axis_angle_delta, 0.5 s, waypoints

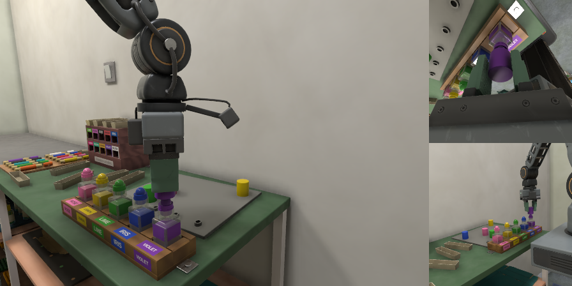R 376 -133 129, -1 0 -100, -62 -78 0, 30. Base. Camera 143 -418 250, 77 61 -18, 62 -78 -1

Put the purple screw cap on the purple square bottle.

position: 0.2 -0.1 -1.3; rotation: 0.65 0.75 -0.14 3.2; gripper: 2.6
base: 0.0 0.0 0.0
